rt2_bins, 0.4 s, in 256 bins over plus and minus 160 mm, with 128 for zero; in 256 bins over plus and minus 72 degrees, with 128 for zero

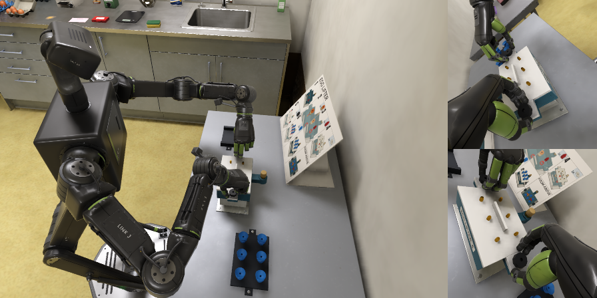R 461 -138 119, 0 0 -100, 92 39 0, 32, tips 15 24 124, 23 71 125, 7 71 126, -10 40 66, -21 39 59. L 517 59 117, 0 0 -100, 21 98 0, 23, tips 15 -29 123, 23 -67 124, 6 -67 124, -10 -40 64, -21 -39 58. Base. Camera 332 -747 938, 11 70 -70, 99 -15 1

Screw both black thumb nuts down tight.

0 128 127 128 128 128 182 165 128 123 129 129 130 128 128 129 128 128 128 129 128 128 129 128 128 128 128 128 185 157 127 145 133 129 119 130 128 121 131 128 128 130 128 128 130 128 128 128
